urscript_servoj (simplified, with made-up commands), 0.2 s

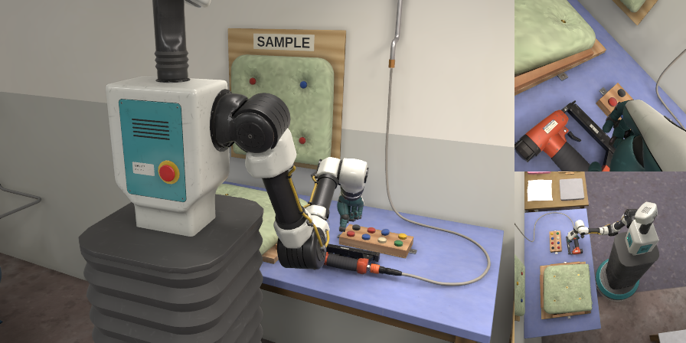R joints 13 11 102 18 -87 -6, 475 -261 100, -15 3 -99, 97 18 -15, 28, tips 16 16 108, 17 74 107, 6 44 74, -10 40 66, -22 39 60. Torso joints 451. Base. Camera -877 -538 749, 88 36 -32, 37 -93 -1
servoj([0.2275, 0.1855, 1.7827, 0.3105, -1.5160, -0.1008])
rq_move(182)
set_thumb([0.016, 0.016, 0.108])
set_index([0.017, 0.074, 0.107])
set_middle([0.006, 0.044, 0.074])
set_ring([-0.010, 0.040, 0.066])
set_little([-0.022, 0.039, 0.060])
set_torso([0.451])
set_base([0.000, 0.000, 0.0000])

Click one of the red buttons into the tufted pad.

servoj([0.2421, 0.1490, 1.7377, 0.2136, -1.4421, 0.0392])
rq_move(201)
set_thumb([0.016, 0.024, 0.107])
set_index([0.018, 0.064, 0.104])
set_middle([0.006, 0.044, 0.072])
set_ring([-0.010, 0.040, 0.064])
set_little([-0.021, 0.039, 0.058])
set_base([0.000, 0.000, 0.0001])
